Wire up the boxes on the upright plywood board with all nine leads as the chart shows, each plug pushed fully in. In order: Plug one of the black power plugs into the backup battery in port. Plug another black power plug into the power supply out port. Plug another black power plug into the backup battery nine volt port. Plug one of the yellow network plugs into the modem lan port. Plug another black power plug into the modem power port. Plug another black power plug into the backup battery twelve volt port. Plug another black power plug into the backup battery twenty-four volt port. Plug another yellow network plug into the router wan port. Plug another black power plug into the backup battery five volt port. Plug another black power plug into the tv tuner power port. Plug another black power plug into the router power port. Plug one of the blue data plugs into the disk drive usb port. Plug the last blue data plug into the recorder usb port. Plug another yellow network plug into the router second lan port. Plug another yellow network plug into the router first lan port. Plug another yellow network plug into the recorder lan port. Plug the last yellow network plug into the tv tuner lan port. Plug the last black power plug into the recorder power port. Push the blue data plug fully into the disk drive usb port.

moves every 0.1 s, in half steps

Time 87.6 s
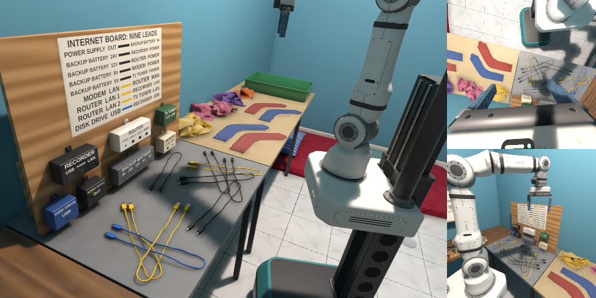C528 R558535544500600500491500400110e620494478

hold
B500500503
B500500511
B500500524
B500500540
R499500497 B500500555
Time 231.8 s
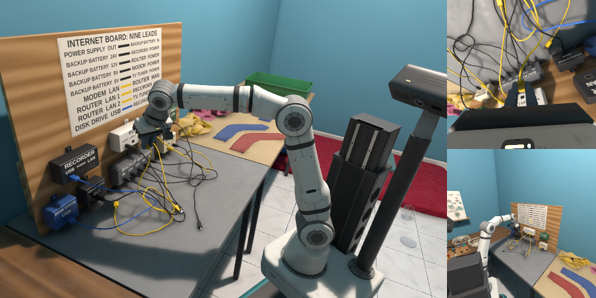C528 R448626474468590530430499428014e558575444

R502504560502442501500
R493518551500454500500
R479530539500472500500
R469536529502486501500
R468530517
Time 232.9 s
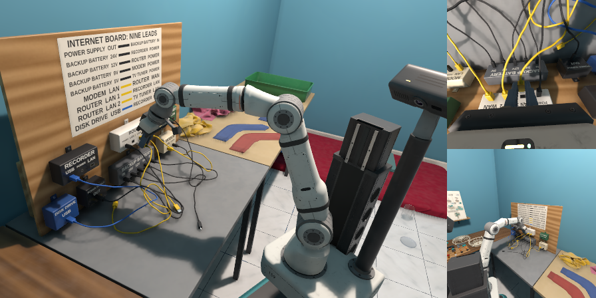C528 R441634488459589518460500408014e554578451

hold
hold
R491498504
R482498508499498497500
R481498510
R485500508500500500500
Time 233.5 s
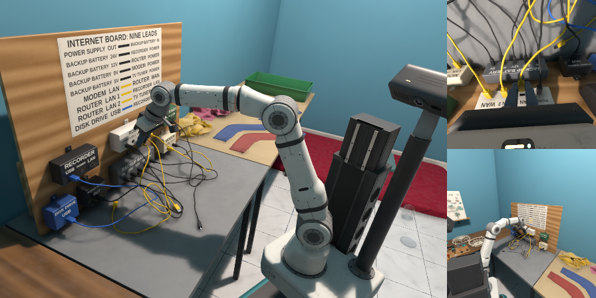C528 R438633489460590517461500408014e550580452

R487498507
R486500506
R486500506
R483500507
R485500508
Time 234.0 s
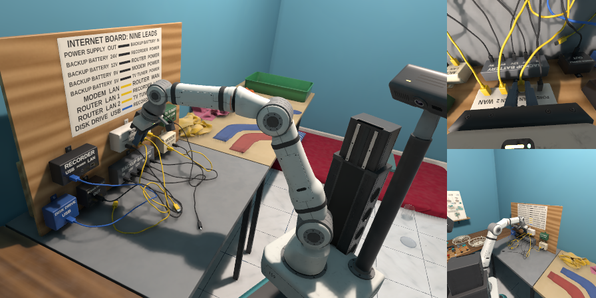C528 R435633490460590517460500408014e547582453

R482502508
R483502507
hold
R494502503
R497502501
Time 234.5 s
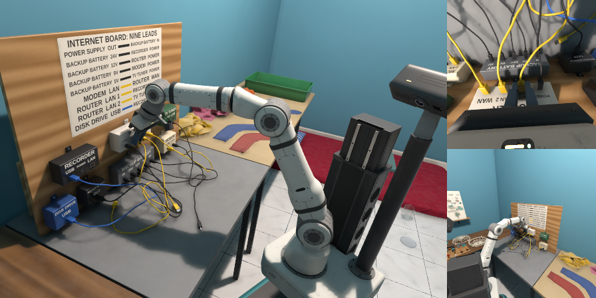C528 R434633491461590517461500408014e545582454

hold
hold
hold
R497500501500500500510
R497500501500500500506
hold
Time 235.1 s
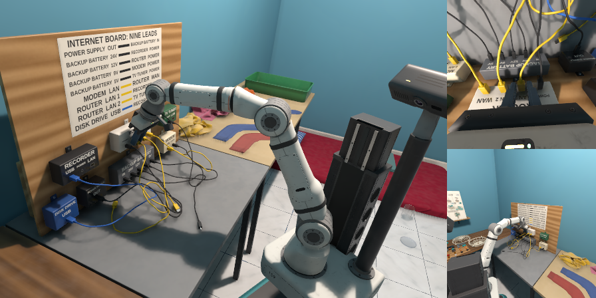C528 R434633491460590517461500408024e546582454

hold
hold
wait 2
R505490498
R513480493
R529466484
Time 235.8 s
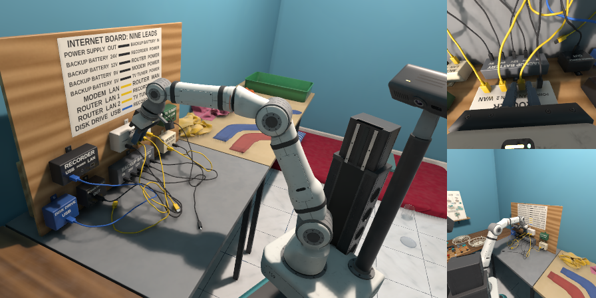C528 R435631490460590517461500408020e547581453

R543462471502498501500
R550468445501494503500
R547484421501490503500
R531502401501486503500
R513516391502482505500
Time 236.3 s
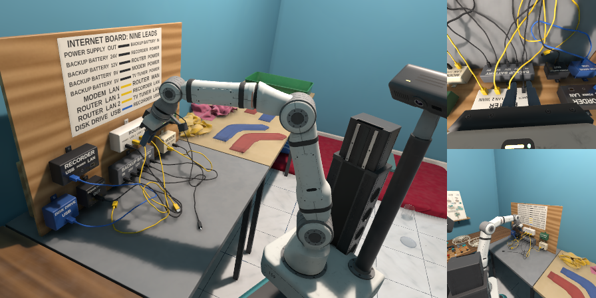C528 R446625474456589515467500406020e562574446

R503530388502480505500
R500536389502480505500
R499538388500482504500
R499538388499482506500
R498540390499480506500
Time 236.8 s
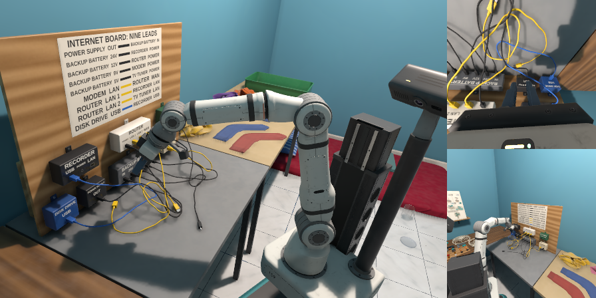C528 R446635443450586508484500401020e568572439

R498544394500480504500
R498556410500484504500
R498568431500488504500
R501584460
R501592482499496502500
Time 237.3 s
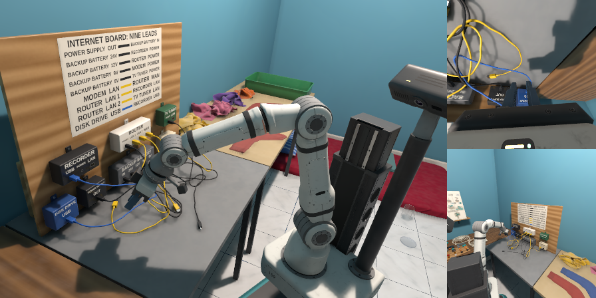C528 R446652422446584502496500400020e565573434

R500576496
R500550500
R502524501
hold
hold
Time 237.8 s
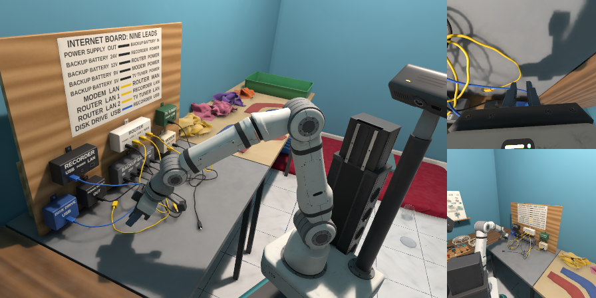C528 R446664422445584501497500400020e561574434

hold
hold
R495510502
R489522503
R483534502499500497500
R480538503
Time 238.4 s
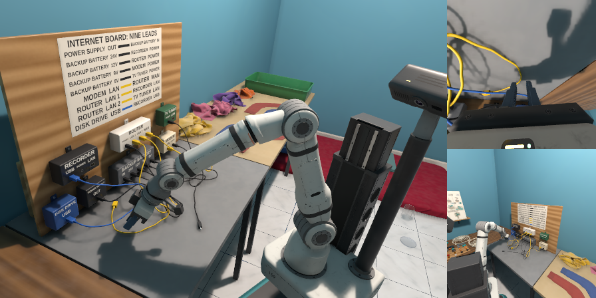C528 R444669422446584501497500400020e557576434

R483538502
R488532501
R493522501
R496516500
R498508499
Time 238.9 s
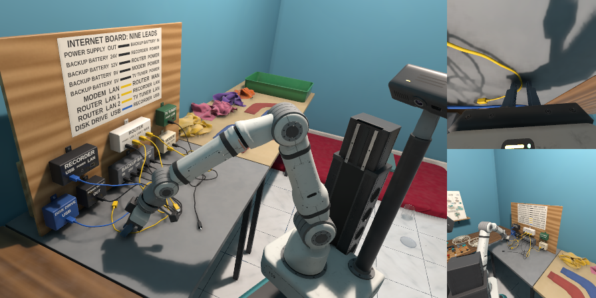C528 R441676422446584501497500400020e551578433

hold
hold
R500500500500500500480
hold
hold
hold
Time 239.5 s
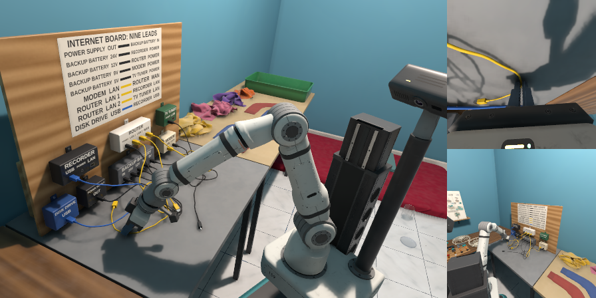C528 R441676422446584501497500400003e551578433

hold
hold
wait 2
R507496499500502500500
R515490497500504500500
R532484492500506500500
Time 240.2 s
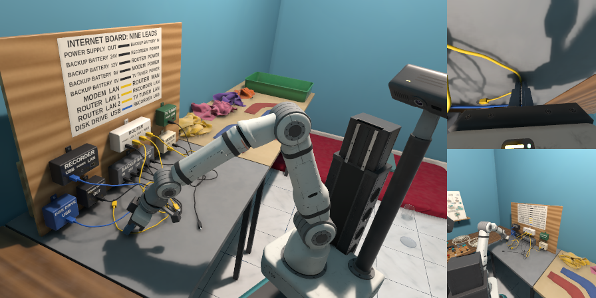C528 R443674422446584502495500400003e553578433

R546482491500510500500
R558486488500512500500
R562492486500514500500
R564496487500514500500
R567498486500514500500
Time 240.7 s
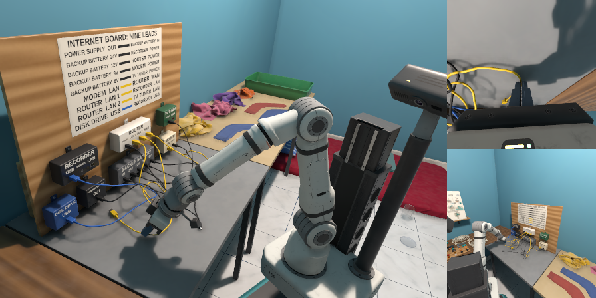C528 R459672419446584509484500401003e565573432

R568498487501514498500
R567500486501514498500
R565502485500514500500
R563504484500514500500
R558510488500512500500
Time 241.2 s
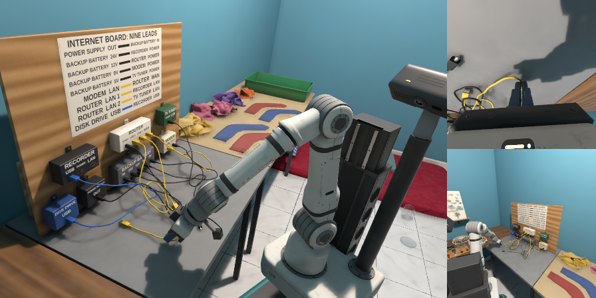C528 R477672415447584516471500404003e577570433

R550514491498510499500
R535514494499506497500
R521510495501504498500
R510506498
hold
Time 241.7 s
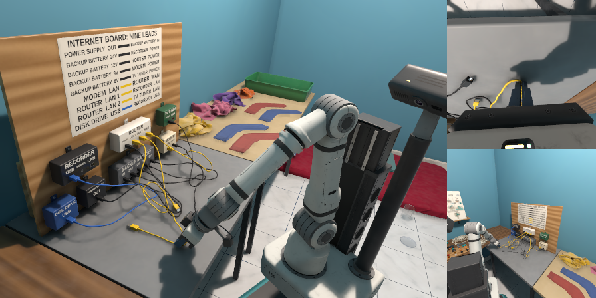C528 R484675414449584518467500406003e581570433

hold
hold
R501500498500500500522
hold
R500500500
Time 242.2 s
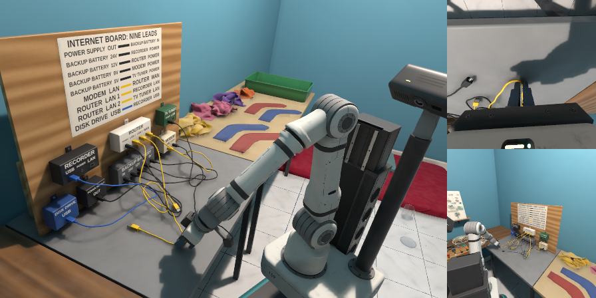C528 R484675414449584518467500406010e581570433

hold
hold
hold
hold
hold
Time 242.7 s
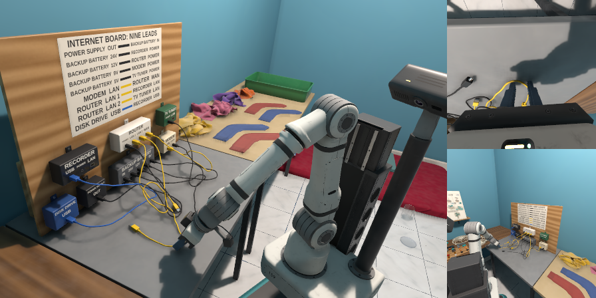C528 R484675414449584518467500406025e581570433

R498494499
R496484500
R483474507
R463466514
R439468524500498500500
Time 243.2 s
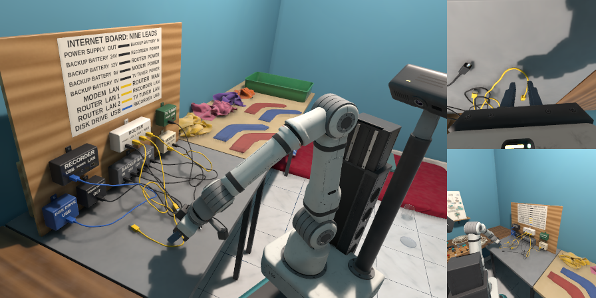C528 R478669416449584518467500406025e581570434

R421476533500494500500
R410480540500494500500
R408482541499494502500
R420484534
R441490525502498501500
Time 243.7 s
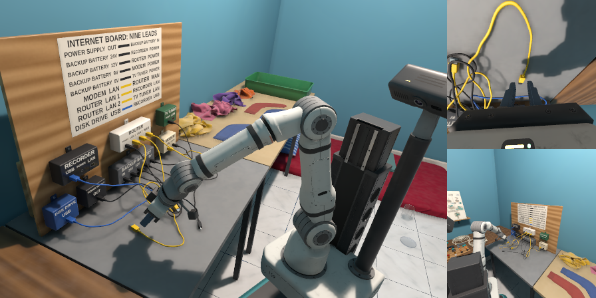C528 R456664425448584515471500404025e568572433

R466492513502498501500
R486496506
hold
hold
hold
hold
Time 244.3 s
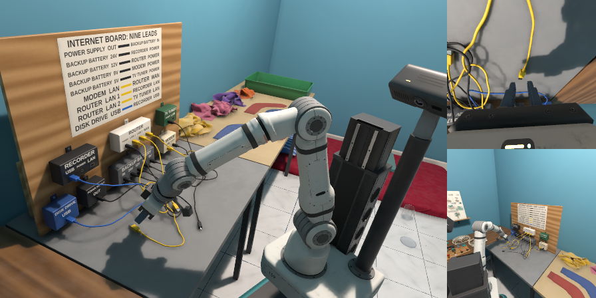C528 R453664426448584515472500404025e565573433

R496508500500510500500
R492520498500522500500
R488532498500536500500
R487538500500542500500
R486538501500532500500
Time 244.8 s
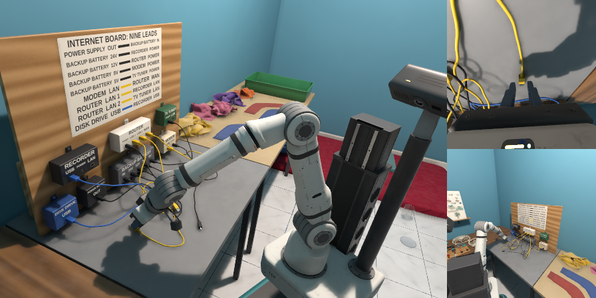C528 R450671426454584528448500415025e557576430

R488532505500518500500
R492522507500508500500
R493516505
R496508503
hold
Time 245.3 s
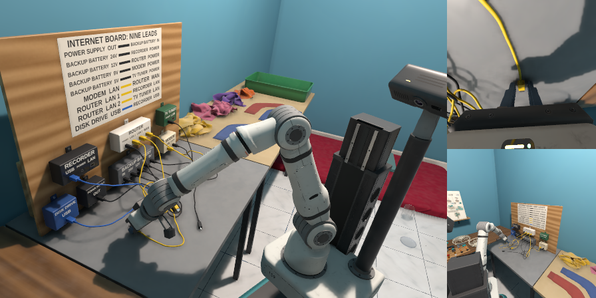C528 R448676427455584531443500418025e551579428

hold
hold
R500500500500500500476
hold
hold
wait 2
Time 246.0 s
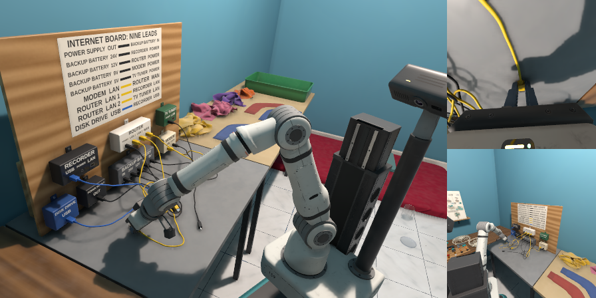C528 R448676427455584531443500418014e551579428

hold
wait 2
R505488498
R509472496
R512444495
R510422498500496500500
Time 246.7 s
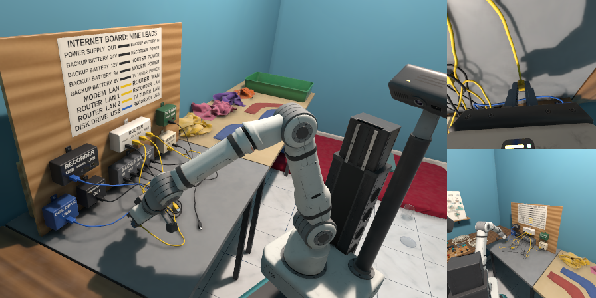C528 R450668426455584530444500417014e555577429

R505404503498492499500
R495394509498490499500
R482392517500488500500
R471398525500486500500
R453412532500486500500
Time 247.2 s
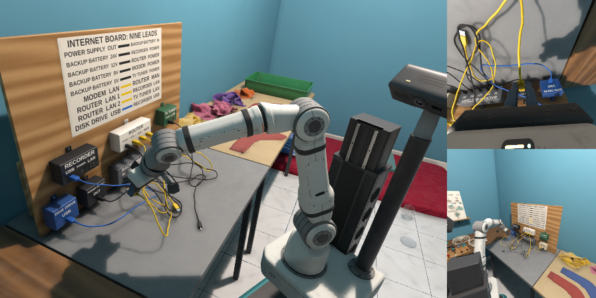C528 R446640430453585524453499412014e563574433

R439430538500488500500
R425454542502490501500
R420474543502492501500
R425494539
R436508531499498502500
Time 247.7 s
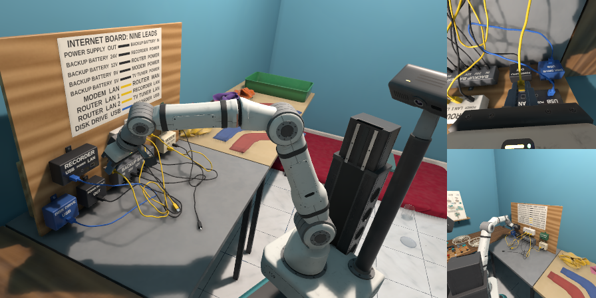C528 R427632441451585521460500409014e549579435

R454512523
R470510513
R486504506
hold
hold
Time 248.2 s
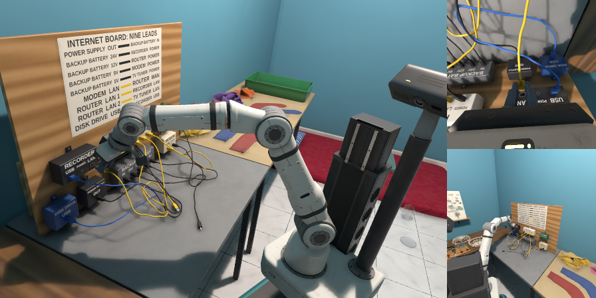C528 R421633443451584521460499408014e542583436

hold
hold
R492496507502498501500
R483494511504498502500
R481496510
R486500506
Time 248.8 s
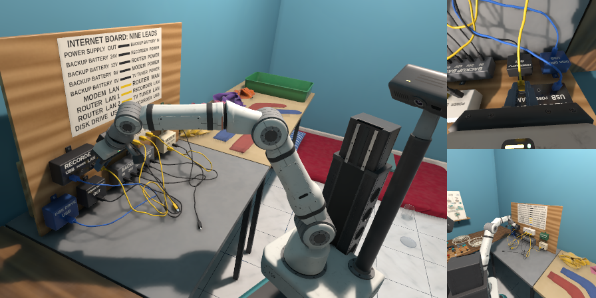C528 R418633445450584522461500408014e540584437

R486500506
R486500506
R486498506
R485498508
R484498509
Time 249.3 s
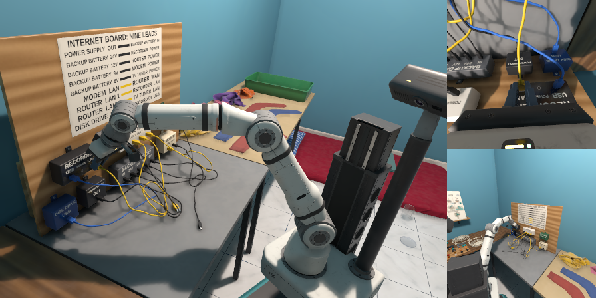C528 R415633446451585521461500408014e536587437

R481498510
R484500509
hold
R493500505
R496500503
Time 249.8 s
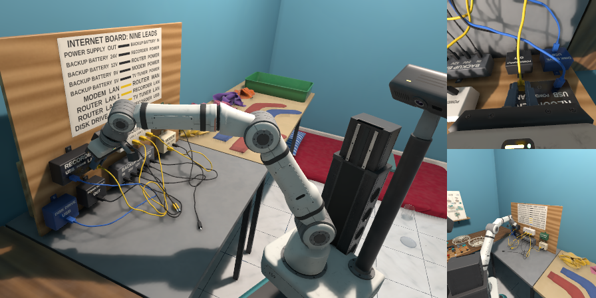C528 R414633446451584521461500408014e535587437

hold
hold
R496498503499500502516
hold
R499500502
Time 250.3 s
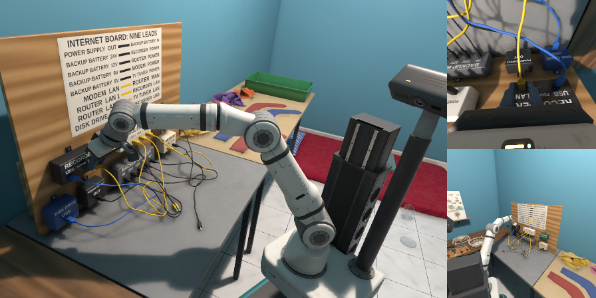C528 R414633447450584521461500408030e536587437

hold
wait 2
R500498500
R505490498
R514480494
R534468487500496500500
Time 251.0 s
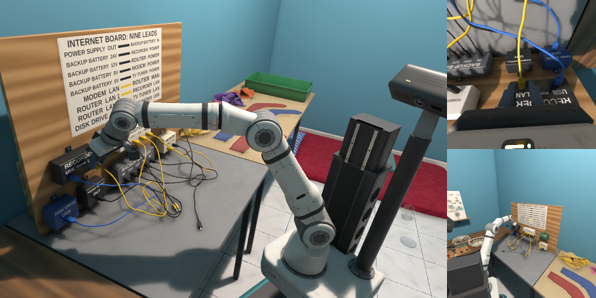C528 R415631446450584521461500408030e537586437

R552464483500490500500
R569470485500476500500
R574486492500460500500
R572500505499444497500
R565510514499436497500
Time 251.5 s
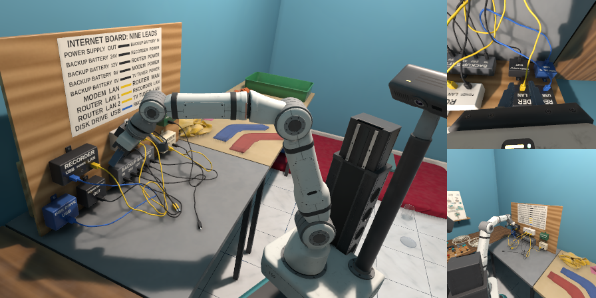C528 R433625444446584506489500401030e557576439

R556516519499432497500
R552516521501430498500
R549516522501430498500
R549516522501432498500
R550516520501430498500
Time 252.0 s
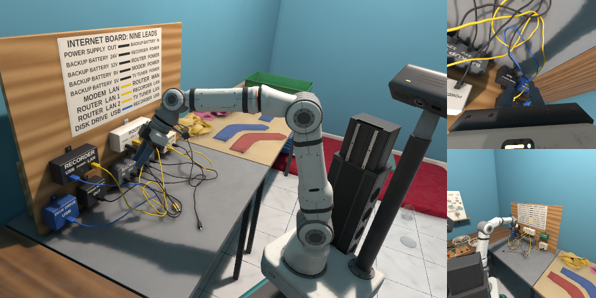C528 R447630449454585474550500413030e564573445

R550518520501430498500
R549518522501430498500
R549518522501430498500
R548518521501432498500
R550518520501432498500
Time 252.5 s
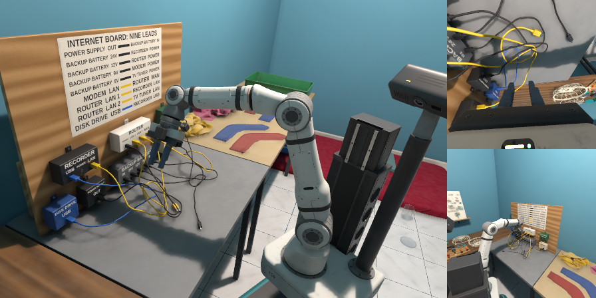C528 R460634455479585452592500461030e559576452

R550518520503430499500
R549518522503430499500
R548520521503432499500
R546526520503436499500
R538542514503450499500
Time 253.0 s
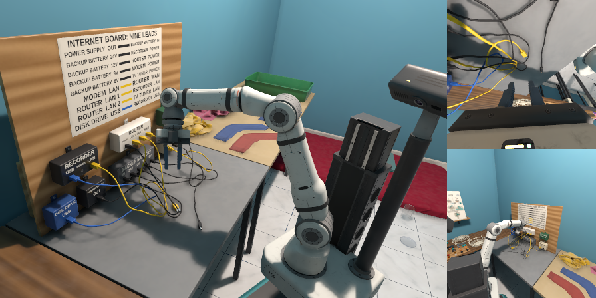C528 R473640461511586451597500522030e552579456

R528564511500464500500
R515586506500480500500
R505594503
R500578500
R500550500
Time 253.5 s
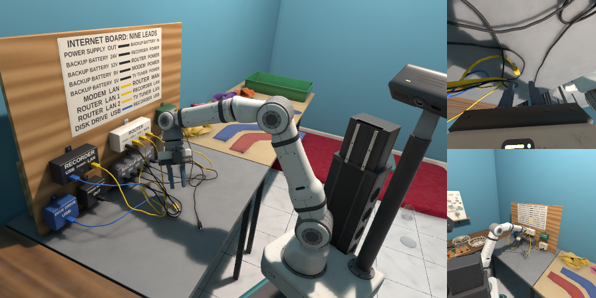C528 R477661462520586453592500539030e548582457

R500524500
hold
hold
hold
hold
R500510496504496502495
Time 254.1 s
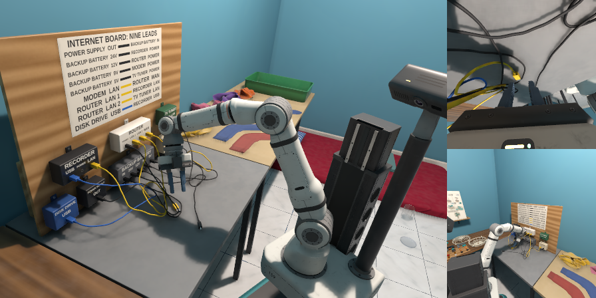C528 R477664462519586454592500539030e547582458

R498522492509494505500
R496532486511494506500
R493534483510494507500
R493532483506496506500
R495526484504498502500
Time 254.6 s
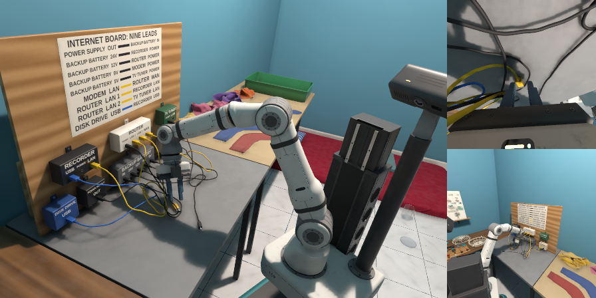C528 R476671459517591461590502543025e546582455

R497520489
R499516493
hold
hold
hold
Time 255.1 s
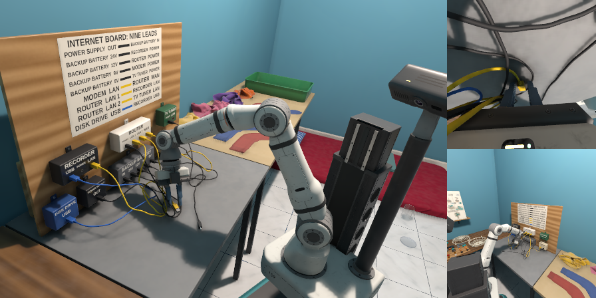C528 R475675457517591462590501543025e545582454

hold
hold
hold
R502500501500500500475
hold
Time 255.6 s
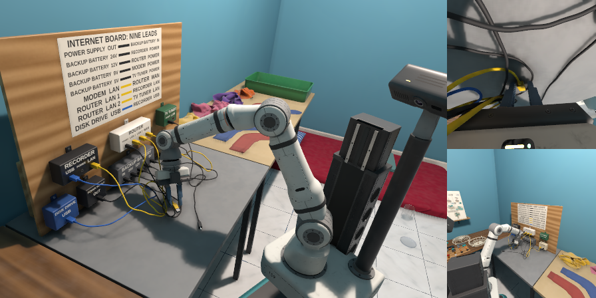C528 R476675457517591462590501543025e545582454

R500500500
hold
hold
hold
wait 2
R504488500
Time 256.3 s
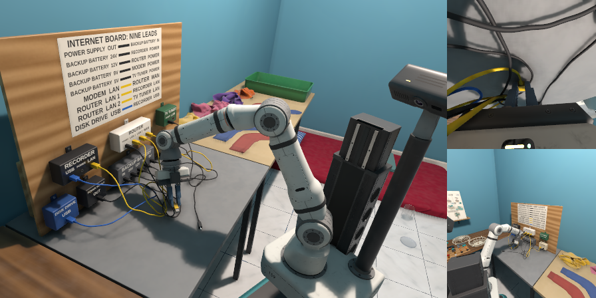C528 R476675457517591462590501543014e545582454

R510474503498504499500
R516452509497516496500
R517436514497528496500
R515422522496544498500
R509420530495556497500
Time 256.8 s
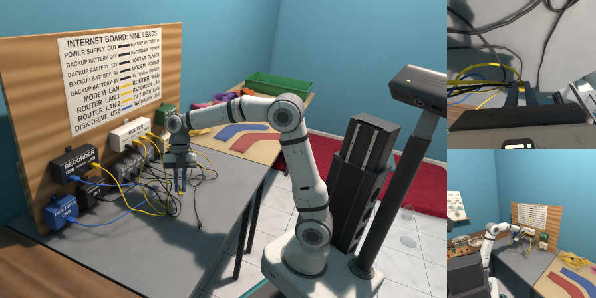C528 R479659461508589456598500518014e555578454

R506428540494564499500
R504440543496568500500
R504450548496568500500
R501458553497568501500
R501462557497568501500
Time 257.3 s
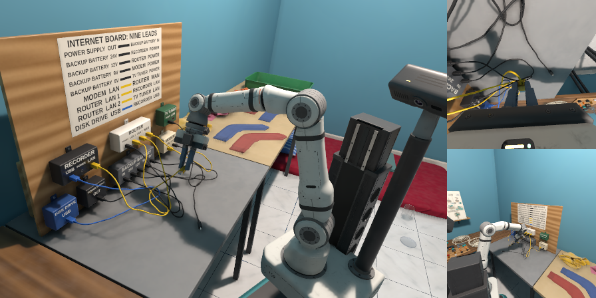C528 R480645474479587456590500457014e569573454

R502464560499568502500
R502468569499568502500
R502472576498568504500
R501474582498568504500
R500474584498568504500
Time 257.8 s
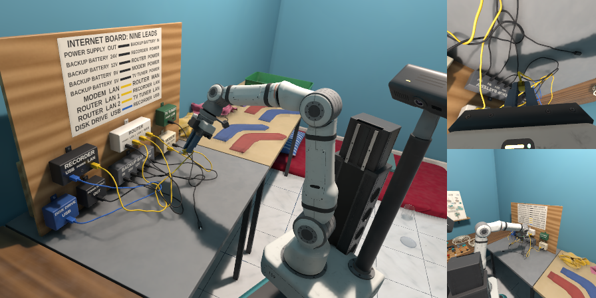C528 R480637493454585475547499412014e578571451

R499476586500566504500
R499480586501562503500
R497482587501558503500
R495486590501554503500
R496488588503552504500
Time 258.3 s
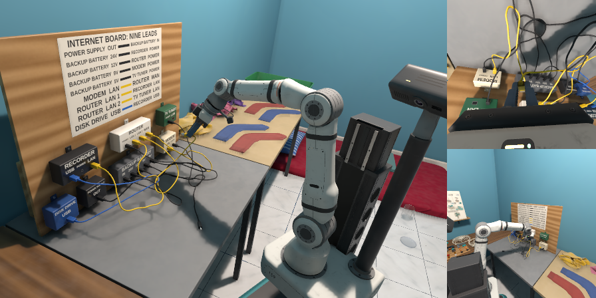C528 R479632517445584503493499400014e579571452

R495490581503546504500
R496490559502534501500
R497494539502522501500
R499496520502512501500
hold
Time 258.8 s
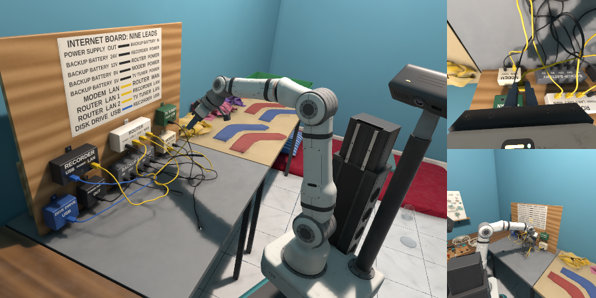C528 R478630529446583517470500405014e576572456

R502500501
hold
hold
hold
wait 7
R499500506500502500500
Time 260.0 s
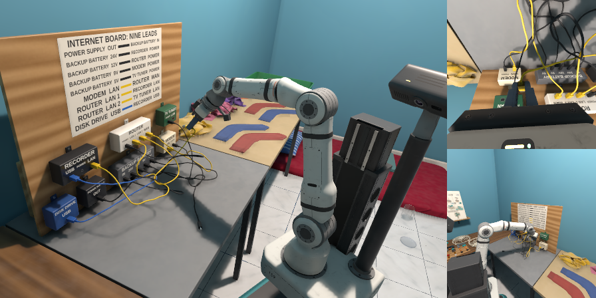C528 R478630528447583517470500405014e576572456

R499500515
R499500527500504500500
R499500536500506500500
R496500541500508500500
R495502543502508501500
